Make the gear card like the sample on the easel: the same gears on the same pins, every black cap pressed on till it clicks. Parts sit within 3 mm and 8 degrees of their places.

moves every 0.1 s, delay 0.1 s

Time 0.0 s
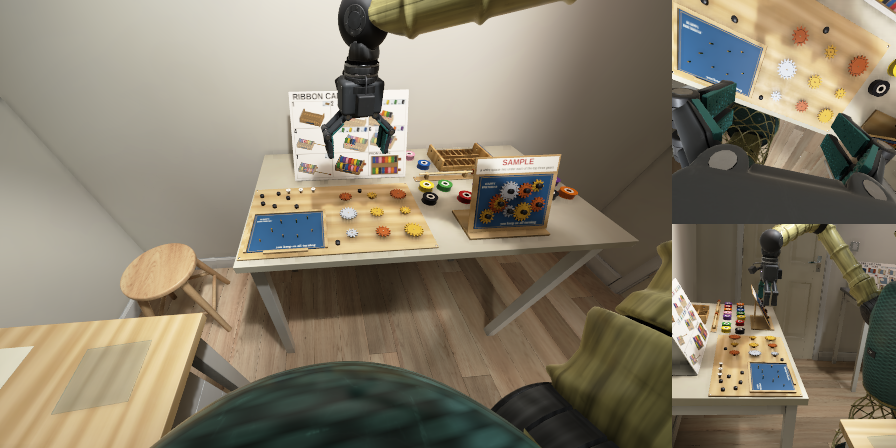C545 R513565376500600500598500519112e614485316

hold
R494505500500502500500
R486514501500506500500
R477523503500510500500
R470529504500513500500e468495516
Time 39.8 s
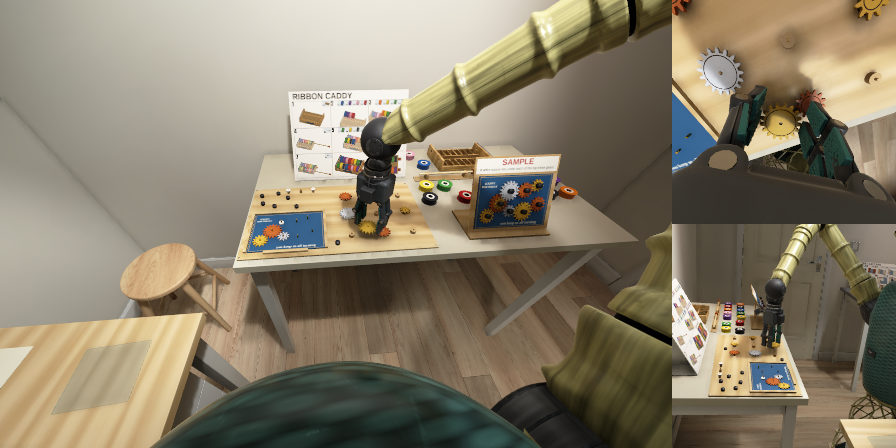C545 R523612367502600499581498442054e603480319

R453500496500506501500e458493513
R453500497500506501500e457494512
R452499497500506501500e458496510
R453500496500505501500e459497508
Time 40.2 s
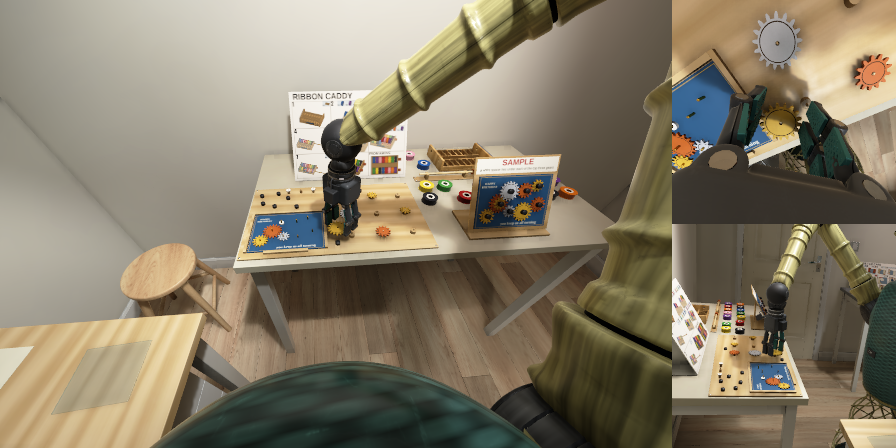C545 R502612366501600499576498435054e583477324

R458500496500505501500e463498506
R463500497501505501500e467499505
R471504498501504500500e474502506
R479507499500503500500e479503506
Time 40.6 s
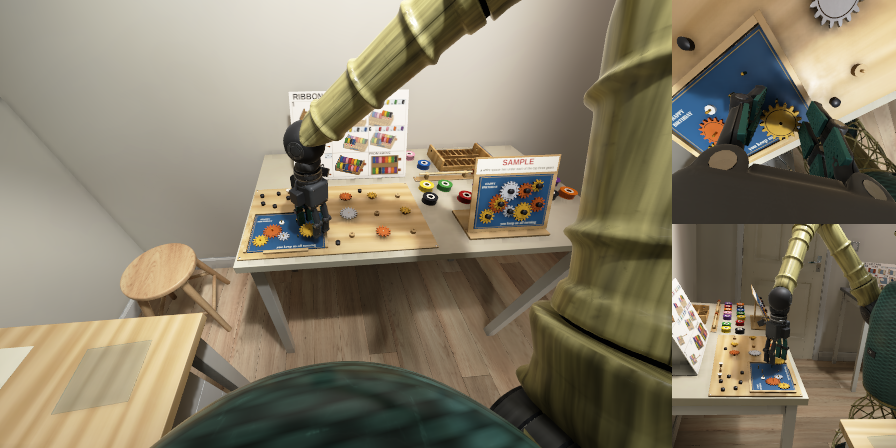C545 R482612364501600500570499428054e563476328

R487506499e486502504
R493504499
R497501500
hold
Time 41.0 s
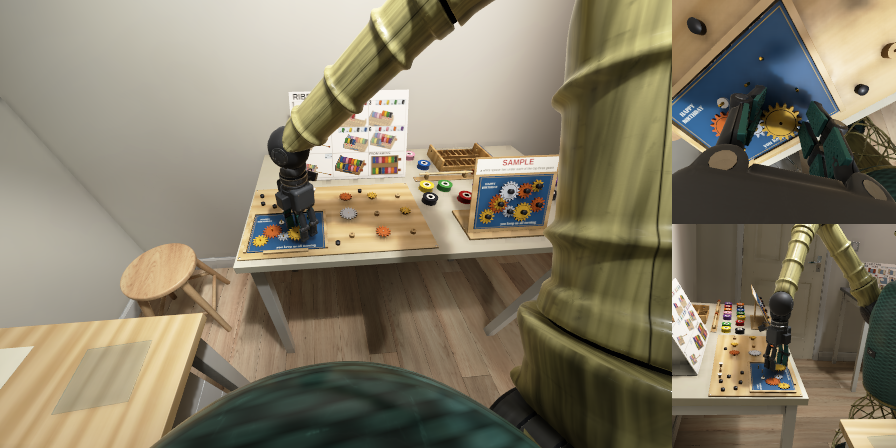C545 R477615364501600499568499427054e558477329

hold
R500500500
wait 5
R500502500
R501505500
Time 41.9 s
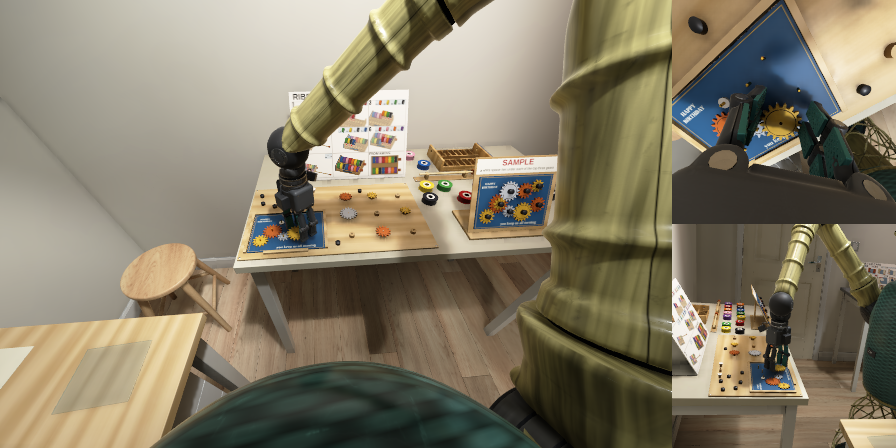C545 R477615364501600499568499427054e558477329

R501507500
R500506500
hold
hold
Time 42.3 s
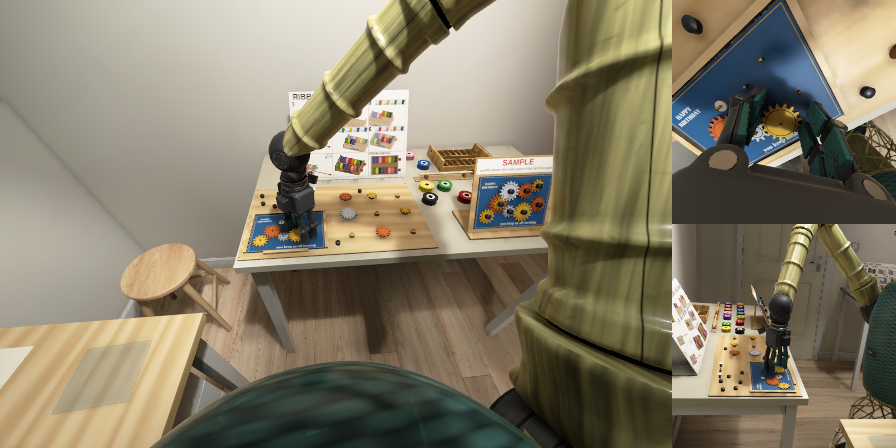C545 R477617364501600499568499427054e557478330

hold
R500502500
R500504500
R500503500
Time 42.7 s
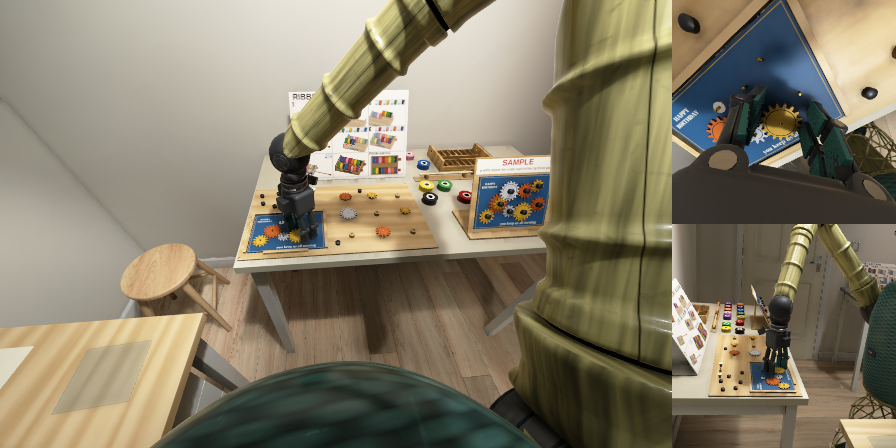C545 R477618364501600499568499427054e557478330

R500501500500500500510
R500500500500500500506
hold
hold
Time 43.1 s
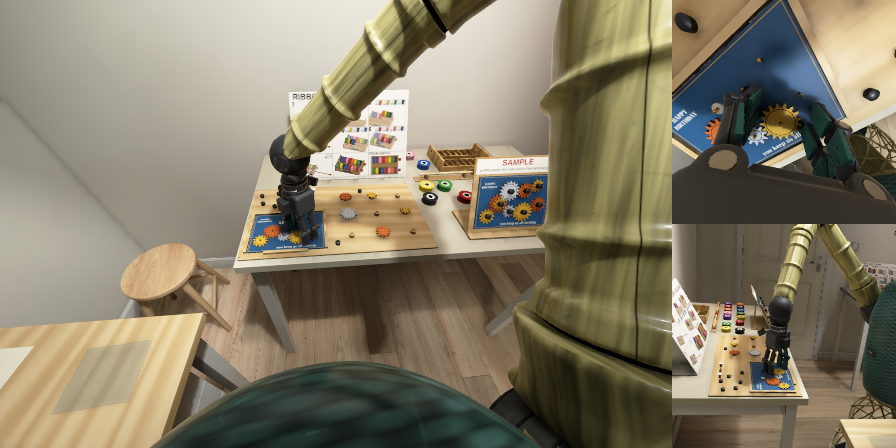C545 R477619364501600499568499427060e556478331

hold
hold
R500489499
R500480502500499500464e513496494
R501482513500494500500e517504503
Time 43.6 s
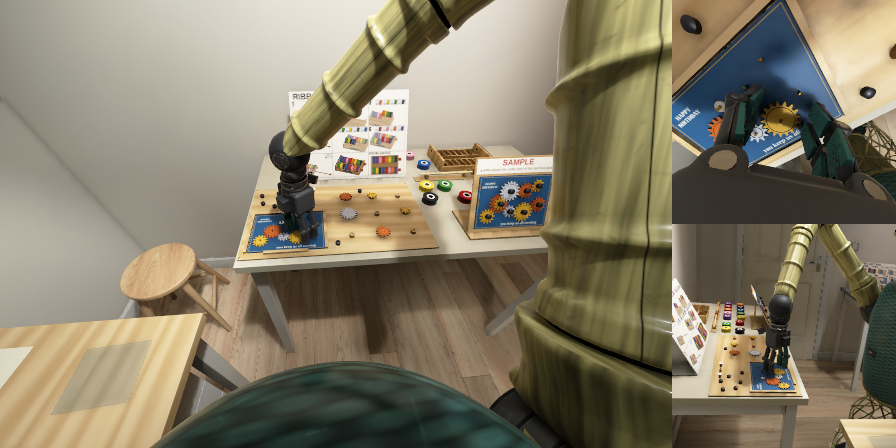C545 R477614364501600499569499427057e559477329

R502491527500487500500e518513514
R503497540500481500500e519522522
R504499547500476501500e519528527
R505500550500474501500e517531528
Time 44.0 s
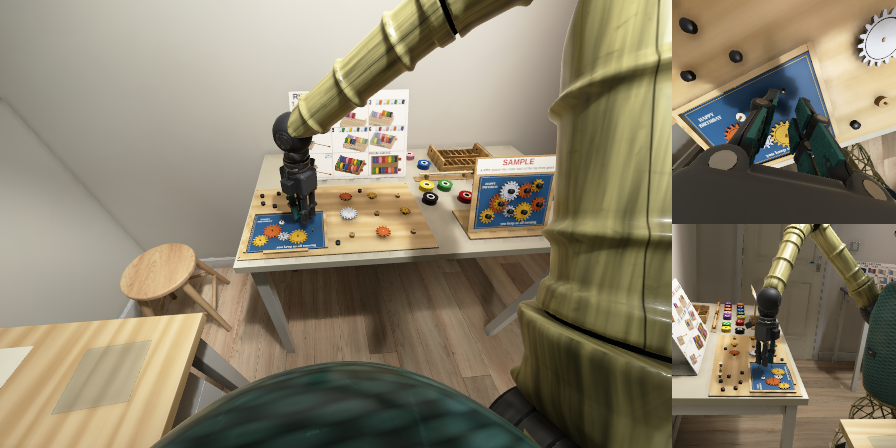C545 R478611378501600499583499445024e565482335

R505501551500475500500e514531526
R504501551501475500500e510531524
R504500550501475500500e507530522
R503500544501477500500e505526519
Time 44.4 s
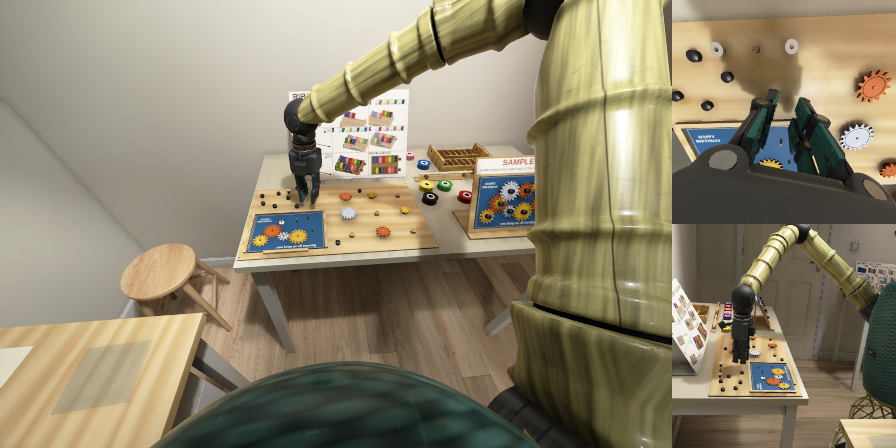C545 R480611403501600499599499485024e572500349

R503501537501481500500e502522515
R501501527501486500500
R501501517501491500500
R500500508
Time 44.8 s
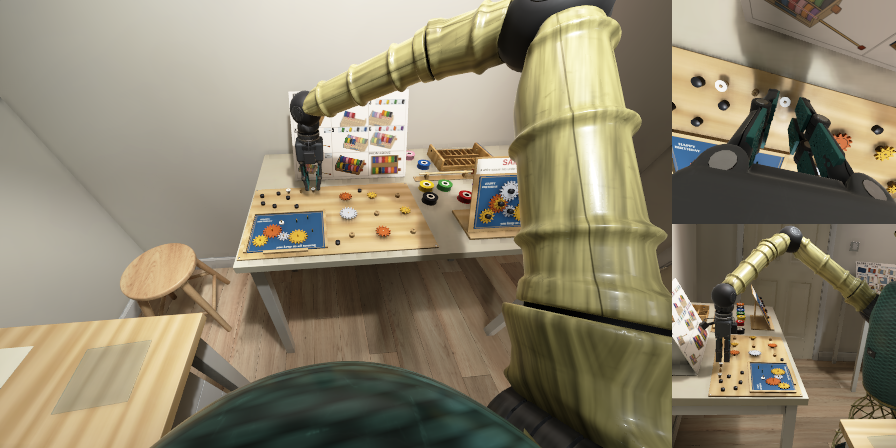C545 R481612415501600499600499507024e573507354

hold
hold
hold
hold
R499506499500499500500
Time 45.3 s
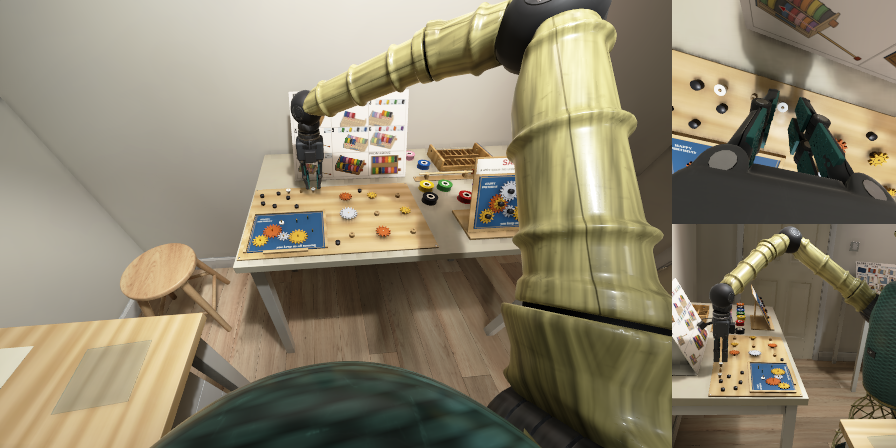C545 R481612416501600499600499508024e572507354

R498512499
R499513499
R500509499
R500504499
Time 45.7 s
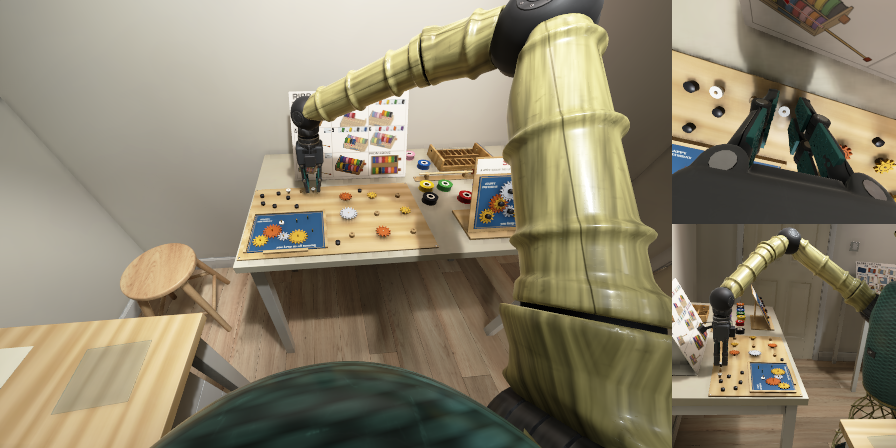C545 R481616416501600499600499509024e571509355

hold
hold
R500500500500500500476
hold
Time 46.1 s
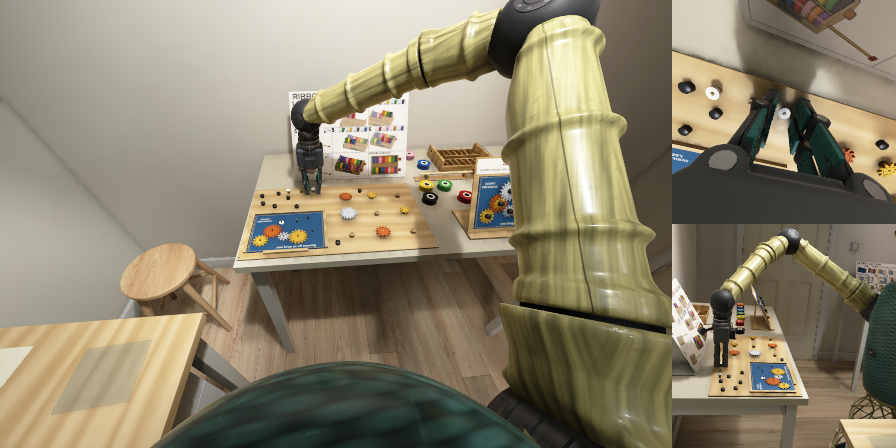C545 R481617416501600499600499509024e571509356

hold
hold
hold
hold
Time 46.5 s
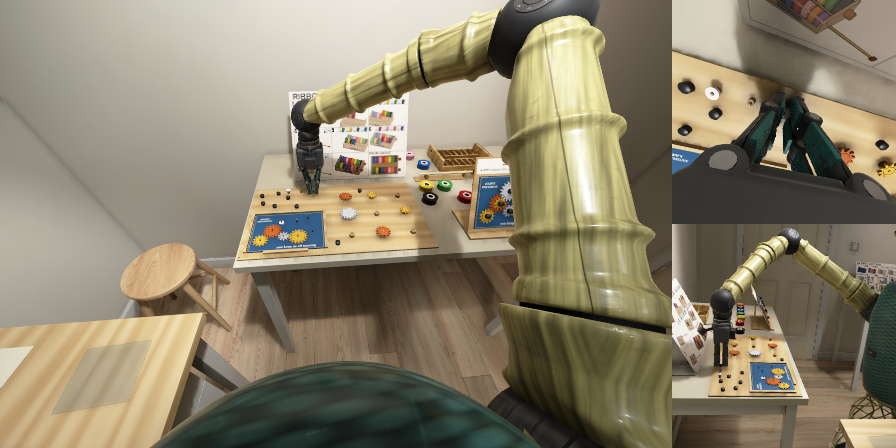C545 R481617416501600499600499509009e571509356

hold
hold
R500491500
R499484498e503494496
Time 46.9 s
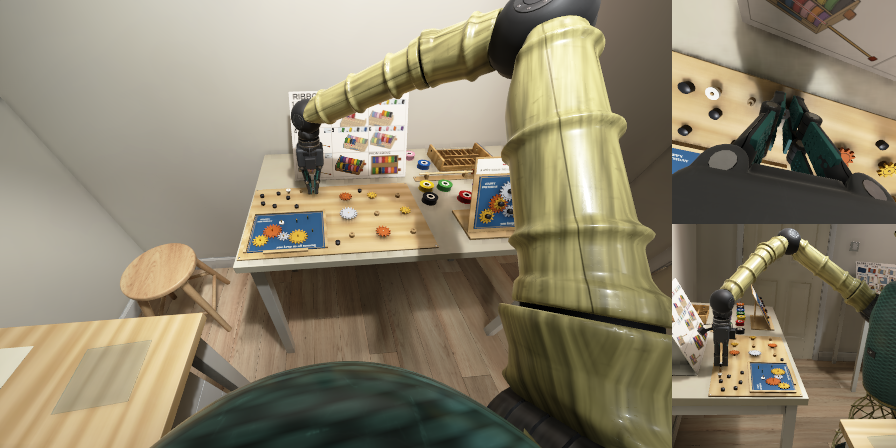C545 R481617416501600499600499509009e571509356

R496485488e504492495
R494492476e502489493
R491496464e500485490
R489498456e499484489
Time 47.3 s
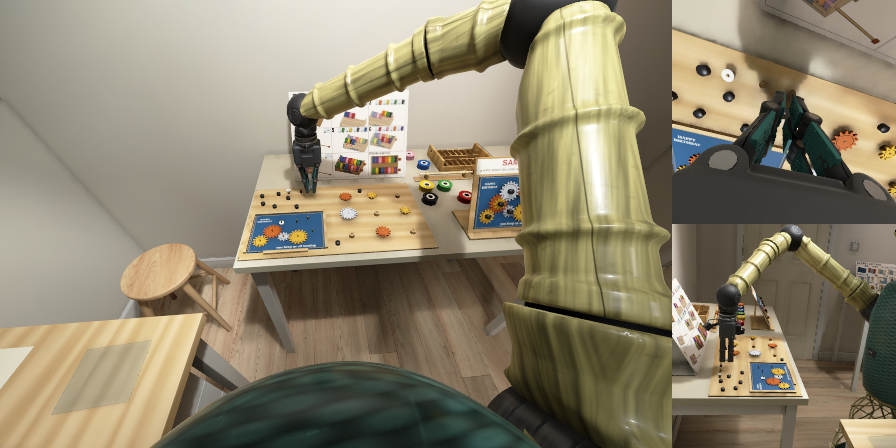C545 R479612409501600500600499509009e572506353

R488499454e498484489
R488500455e496485490
R489500459e496487491
R491500464e496490492
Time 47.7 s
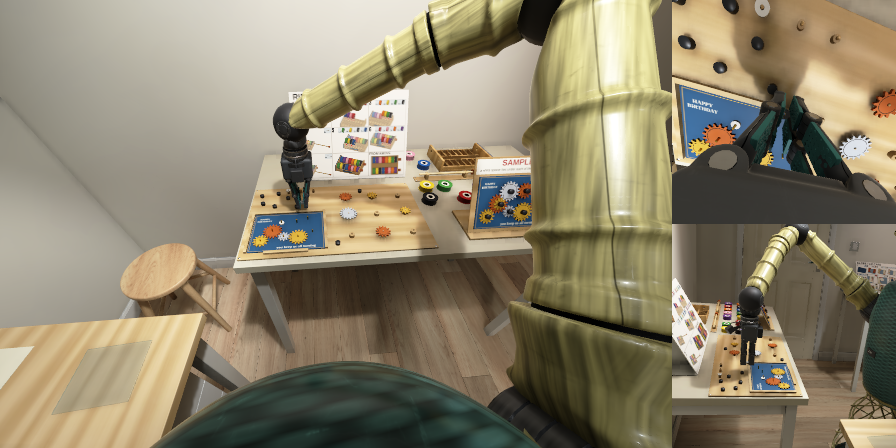C545 R474612389501600500600499509009e571498348

R494502472e496493494
R495505480e495496497
R496505487e496499500
R498504493
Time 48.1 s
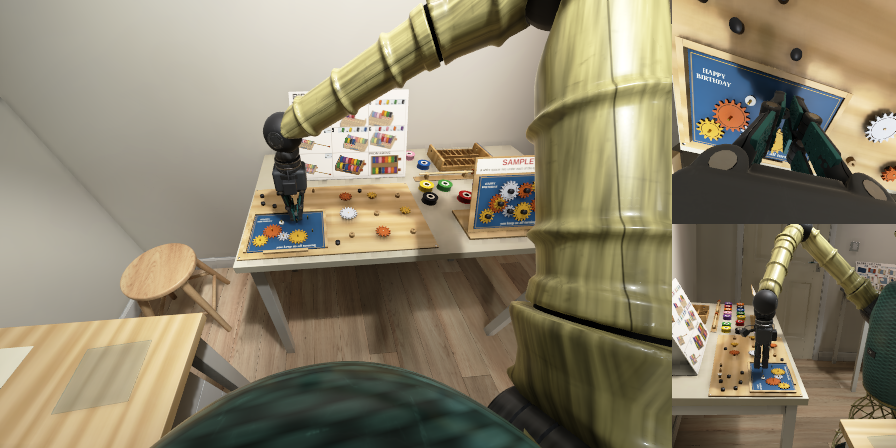C545 R472613377501600500600499509009e569494345

R499502497
hold
hold
hold
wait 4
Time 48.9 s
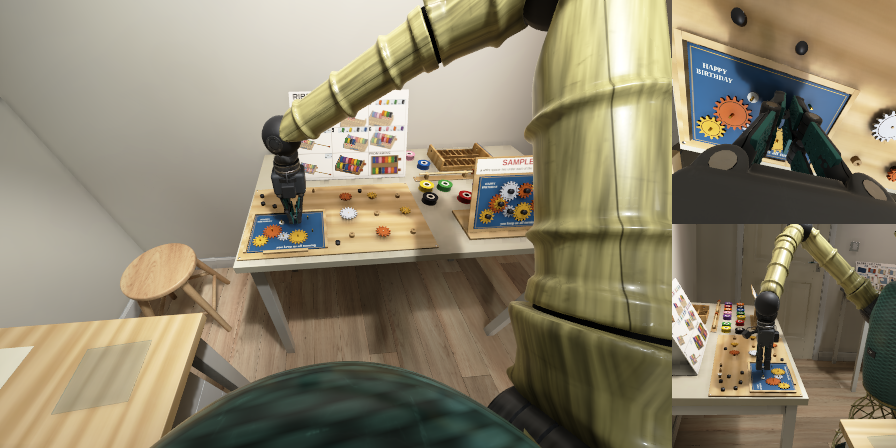C545 R471614376501600500600499509009e568494345

hold
R501503500
R501505500
R500506500
R500506500
hold
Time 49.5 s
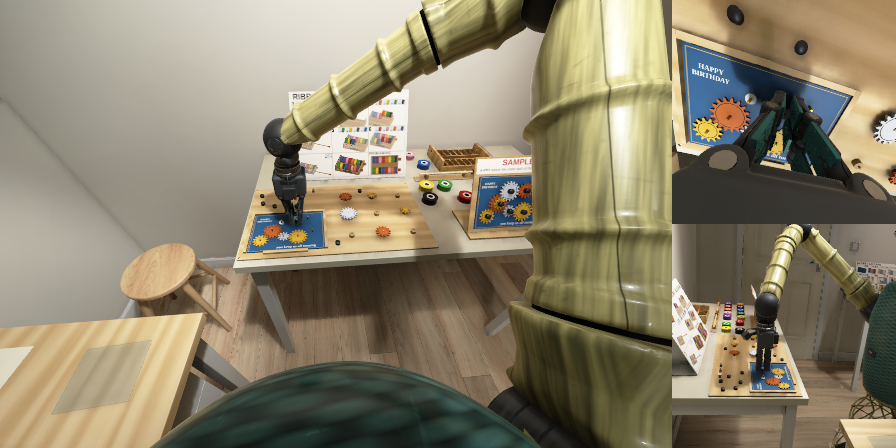C545 R472616376501600500600499509009e568495346

hold
hold
hold
R500503500
R500506500
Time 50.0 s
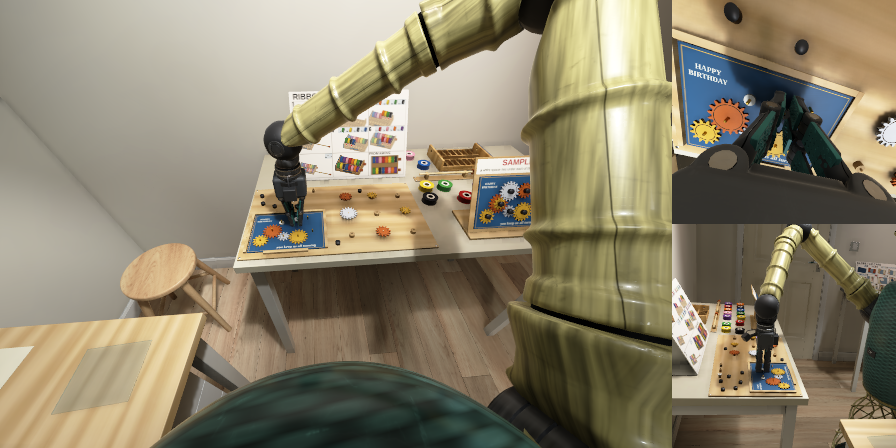C545 R472616376501600500600499509009e568495346

R500505499
R500501499500500500510
R500499500500500500508
hold
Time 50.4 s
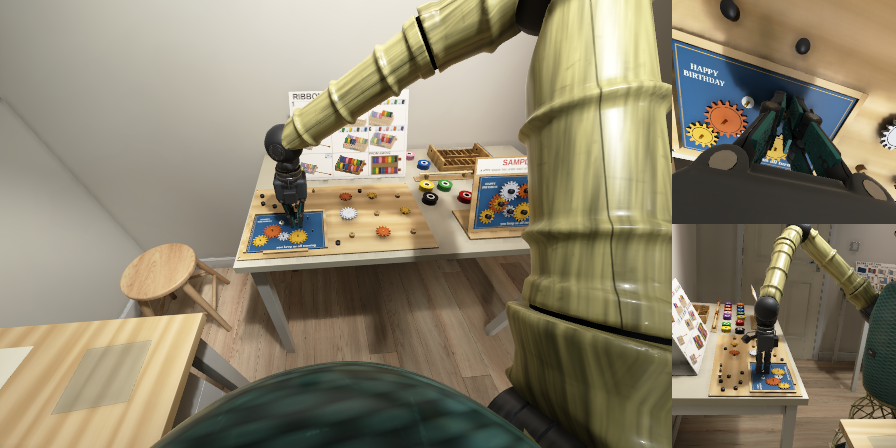C545 R472618376501600500600499509010e567495346

R500500500
hold
hold
R500489500
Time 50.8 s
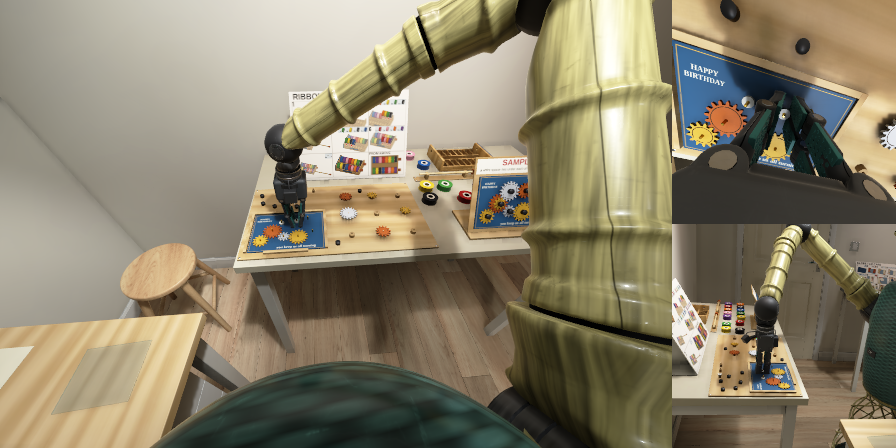C545 R472618376501600499600499509015e567495346

R499480502500501500507e505494495
R497482513500506500500e500498498
R493492527500511499500e491503503
R490499540500516499500e483508508
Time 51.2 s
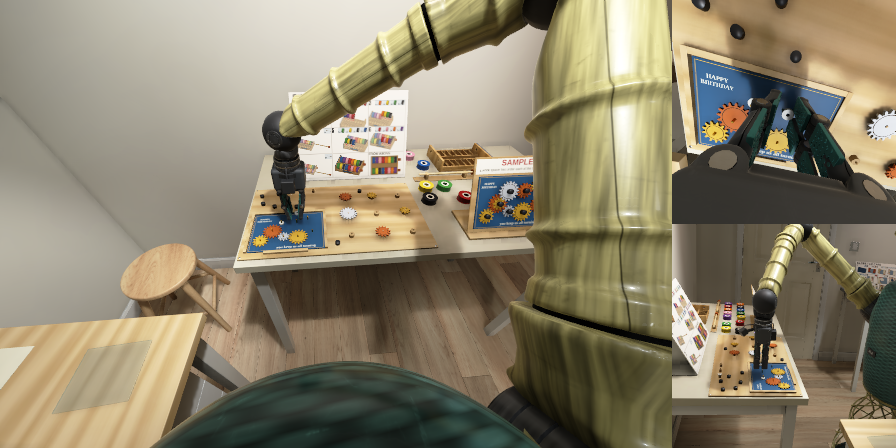C545 R470611382501600499600499500023e566494346

R488500547501519500500e479510511
R487500550501520500500e477512511
R488500551501520500500e475514511
R489501545501518500500e477513510
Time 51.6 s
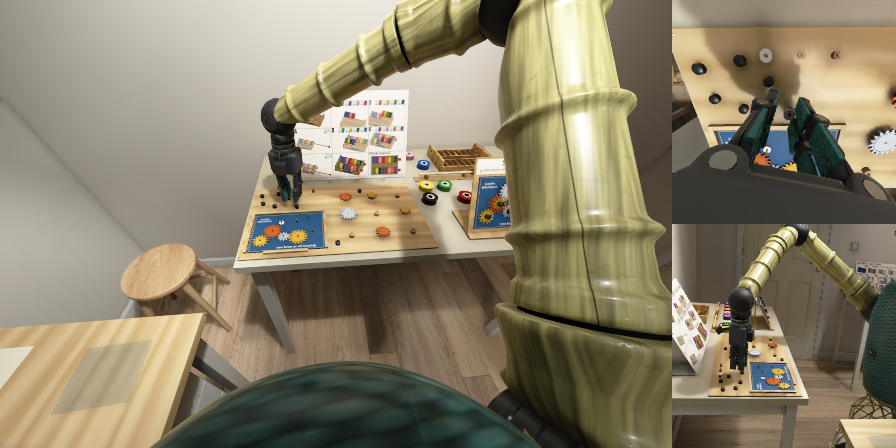C545 R465611401501600499597499475023e559498349

R491500537501516500500e480512509
R493500527501511500500
R495502518501507500500
R498502509501504500500
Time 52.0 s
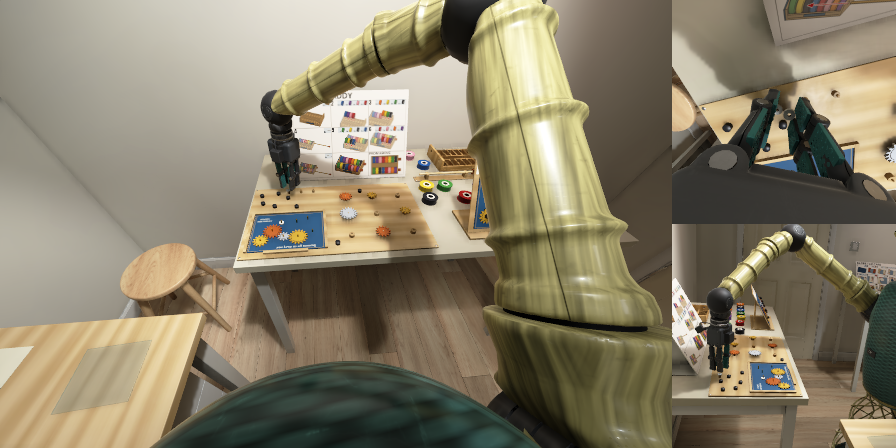C545 R462612416501600499589498455023e551504353

hold
hold
hold
hold
R499506500
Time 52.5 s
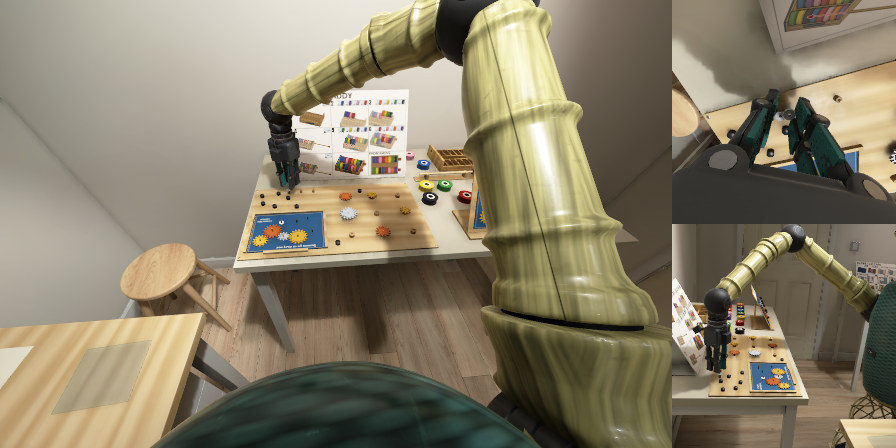C545 R462612417501600500588499453023e549505354

R499511500499500501500
R500512500
R500508500500500500500
R499504499
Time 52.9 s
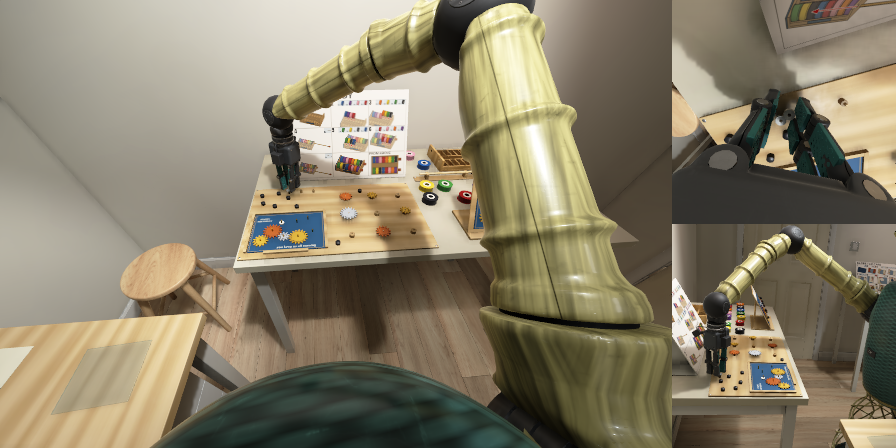C545 R462616417501600499588499453023e549506355

R499501499
hold
R501499500500500500484
hold
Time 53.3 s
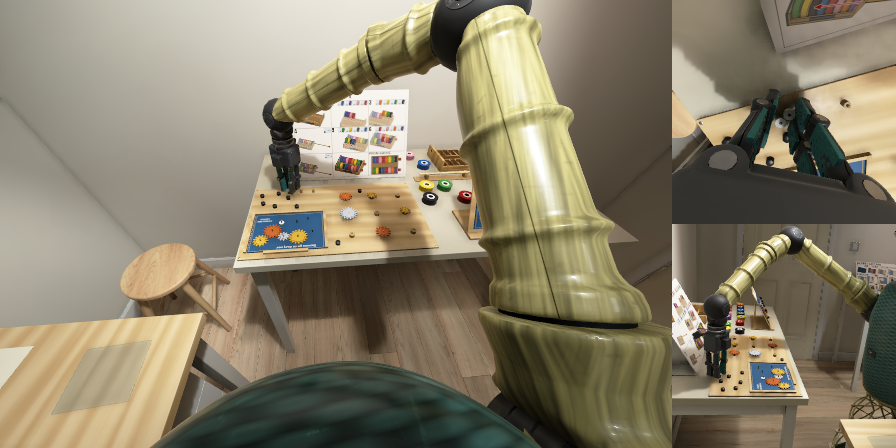C545 R461617417501600499588499453023e548507355

hold
hold
hold
hold
R500492500
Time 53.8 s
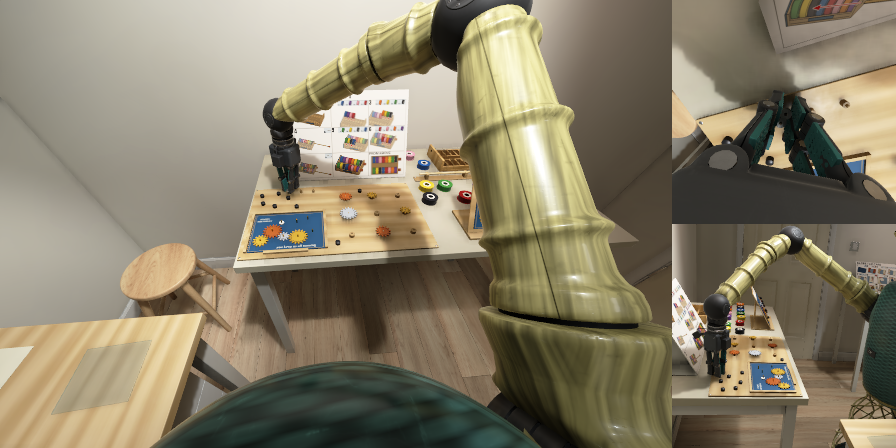C545 R462617417501600499588499453014e549507355

R501485498500501500500
R506485488500508500500e509486491
R512491477500515500500e512480486
R519496468500522500500e512472480
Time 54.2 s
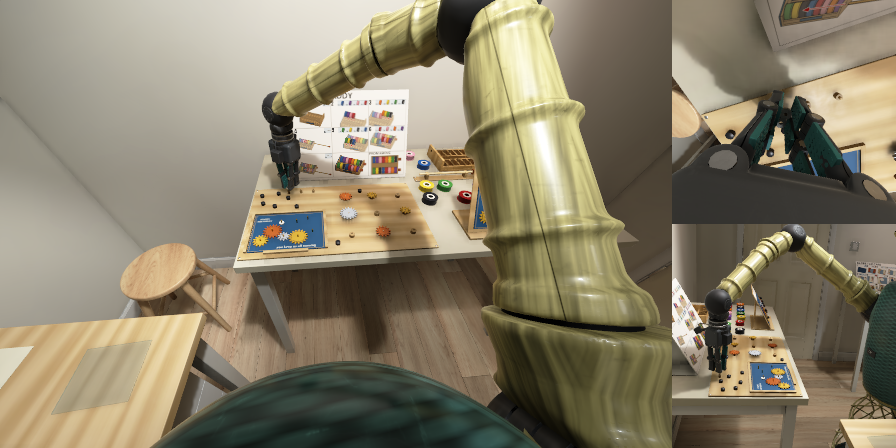C545 R463612415501600499586499449014e550503353

R524498460500528500500e511467474
R525498457500530499500e509466471
R524499458499529499500
R522500462499526500500
